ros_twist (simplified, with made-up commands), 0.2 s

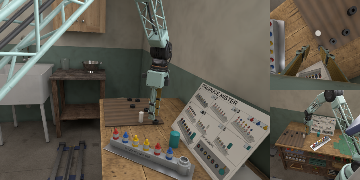R 840 141 946, -2 0 -100, 96 27 -2, 50. Base. Camera 114 -346 1374, 71 62 -33, 67 -74 6

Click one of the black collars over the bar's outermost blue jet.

twist: {linear: {x: 0.099, y: 0.017, z: -0.057}, angular: {x: 0.00, y: 0.00, z: 0.00}}
gripper: {position: 0.050}
cmd_vel: {linear: {x: 0.000, y: 0.000}, angular: {z: 0.00}}
